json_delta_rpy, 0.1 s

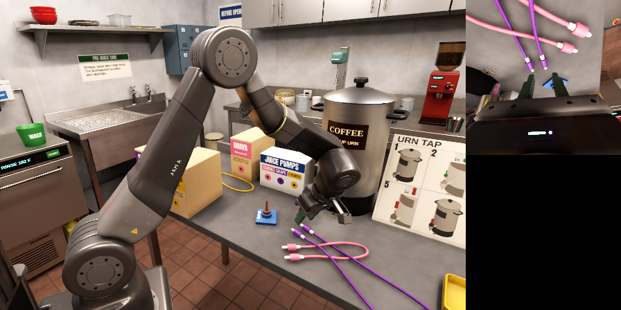R 582 84 921, -6 45 -89, -99 -12 1, 36. Camera 182 -461 1396, 29 88 -38, 94 -33 -4

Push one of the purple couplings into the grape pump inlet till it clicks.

{"arm": {"position": {"x": 0.2, "y": 0.1, "z": -1.5}, "rotation": {"roll": -0.1, "pitch": 0.0, "yaw": 0.2}}}
